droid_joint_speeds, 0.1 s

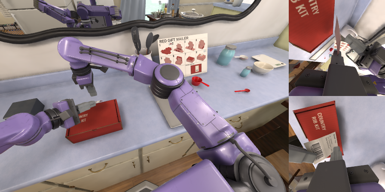R joints 105 -1 88 51 -35 -121 11, 573 32 173, 0 0 -100, 99 -11 0, 0. L joints 141 52 38 128 9 1 35, 496 47 182, 48 -78 -39, 56 -7 83, 0. Torso joints 752. Base. Camera 123 -35 554, 63 -29 -72, -42 -91 0

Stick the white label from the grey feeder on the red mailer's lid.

[0.00, 0.04, 0.00, 0.05, 0.00, 0.01, 0.00, 1.00, -0.02, -0.04, 0.03, 0.01, 0.00, 0.05, 0.00, 1.00, 0.000, 0.000, 0.000, 0.00]
